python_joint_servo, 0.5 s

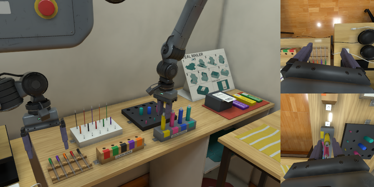R joints 9 99 -81 117 -19 -17 164, 122 -503 125, 0 0 -100, 92 39 0, 32. L joints -25 21 -68 126 -10 -100 76, -11 -12 170, -24 -6 -97, 4 100 -7, 94. Torso joints 587. Base. Camera -661 -22 624, 83 -38 -40, -41 -91 2
right.servo_j([0.158, 1.732, -1.415, 2.050, -0.325, -0.296, 2.867])
right.gripper.move(0.032)
left.servo_j([-0.433, 0.359, -1.188, 2.207, -0.171, -1.752, 1.323])
left.gripper.move(0.094)
torso.move(0.587)
base.move(0.000, 0.000, 0.000)

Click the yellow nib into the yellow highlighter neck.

right.servo_j([0.173, 1.692, -1.273, 1.938, -0.477, -0.209, 2.289])
right.gripper.move(0.019)
